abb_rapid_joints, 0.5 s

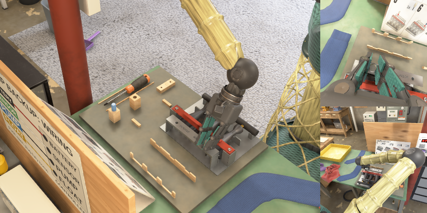R joints 121 50 47 126 61 64 97, 715 -250 117, 50 -13 -86, -26 -97 0, 19. Torso joints 612. Camera 1481 71 1108, -59 -37 -72, -54 84 1
MoveAbsJ [121.4,50.1,46.9,125.8,61.2,64.0,97.3], vmax, fine, tool0;
g_MoveTo 18.7;
Set_torso [611.8];

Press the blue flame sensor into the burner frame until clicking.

MoveAbsJ [123.3,50.5,47.3,126.1,63.5,64.6,95.8], vmax, fine, tool0;
g_MoveTo 35.7;
